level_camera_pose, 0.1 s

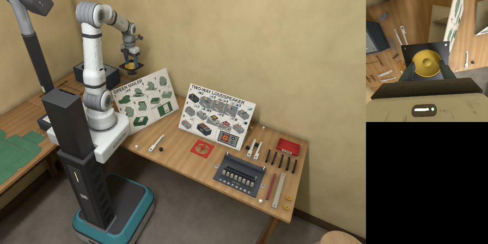R -274 862 1434, 0 100 -1, 82 -1 -57, 63. Base. Camera 2012, 3 68 73, 100 -5 0
R432715608500600499582499443063 B500500500

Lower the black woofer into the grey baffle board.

R422719619500600499583500444069
